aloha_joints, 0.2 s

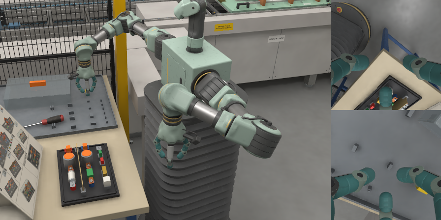R joints 90 88 -105 111 -122 91 -83, 344 -500 939, 0 0 -100, -17 -99 0, 32, tips 0 -24 147, 21 12 147, -20 12 147. L joints 138 78 -112 130 -113 129 66, 302 370 1157, 0 0 -100, 51 86 0, 48, tips 0 32 146, 28 -16 146, -28 -16 147. Torso joints 428. Base. Camera 777 1275 2027, -37 -75 -56, -90 43 3
[2.410, 1.367, -1.957, 2.276, -1.966, 2.250, 1.157, 0.34, 0.000, 0.032, 0.146, 0.028, -0.016, 0.146, -0.028, -0.016, 0.147, 1.571, 1.532, -1.826, 1.936, -2.135, 1.589, -1.455, 0.22, 0.000, -0.024, 0.147, 0.021, 0.012, 0.147, -0.020, 0.012, 0.147, 0.428, 0.000, 0.000, 0.000]

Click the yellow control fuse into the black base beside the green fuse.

[2.409, 1.366, -1.957, 2.275, -1.966, 2.250, 1.157, 0.34, 0.000, 0.032, 0.146, 0.028, -0.016, 0.146, -0.028, -0.016, 0.147, 1.542, 1.588, -1.821, 1.774, -2.082, 1.545, -1.657, 0.23, 0.000, -0.024, 0.147, 0.021, 0.012, 0.147, -0.020, 0.012, 0.147, 0.428, 0.000, 0.000, 0.000]
